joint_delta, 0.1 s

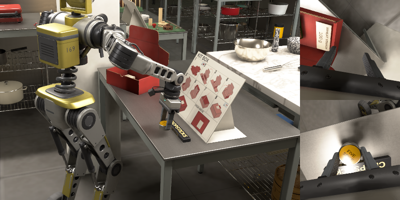R joints 84 130 -115 123 -100 72 -158, 96 -489 848, -14 7 -99, 48 87 0, 52. L joints 68 54 -70 120 -103 91 -117, 392 188 937, 9 -8 -99, 0 100 -8, 67. Torso joints 423. Base. Camera -1069 -1391 1583, 70 60 -39, 66 -75 2

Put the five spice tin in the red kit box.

R501445535560514539644490 L501500501500501501500500 B500500500
